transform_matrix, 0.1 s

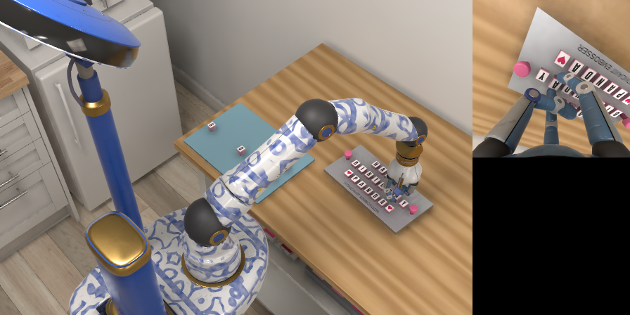R 597 -166 45, -3 -5 -100, 7 100 -5, 30, tips 0 29 102, 16 10 152, -17 10 151. Base. Camera -415 -717 1513, 40 50 -76, 75 -66 -5
matrix: -0.997 0.075 -0.028 0.597 0.076 0.996 -0.048 -0.166 0.024 -0.050 -0.998 0.045; gripper: 0.030; thumb: 0.000 0.029 0.102; index: 0.016 0.010 0.152; middle: -0.017 0.010 0.151
base: 0.000 0.000 0.000

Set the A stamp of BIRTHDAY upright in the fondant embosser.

matrix: -0.997 0.075 -0.028 0.597 0.076 0.996 -0.048 -0.165 0.024 -0.050 -0.998 0.041; gripper: 0.015; thumb: 0.000 0.028 0.102; index: 0.008 0.009 0.149; middle: -0.009 0.009 0.149
